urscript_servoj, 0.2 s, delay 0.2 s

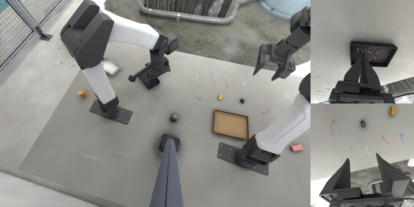R joints 0 25 74 81 88 -1, 398 -293 121, 0 4 -100, -1 100 4, 75. L joints 32 4 124 48 91 -11, 273 182 19, 7 -2 -100, 67 74 3, 3. Camera -103 21 623, 40 14 -91, 34 -94 0
servoj([0.0013, 0.4303, 1.2997, 1.4101, 1.5287, -0.0124]) # right
rq_move(0) # right
servoj([0.5529, 0.0708, 2.1588, 0.8415, 1.5902, -0.1880]) # left
rq_move(245) # left

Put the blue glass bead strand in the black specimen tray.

servoj([0.5534, 0.0708, 2.1589, 0.8352, 1.5923, -0.1876]) # left
rq_move(167) # left
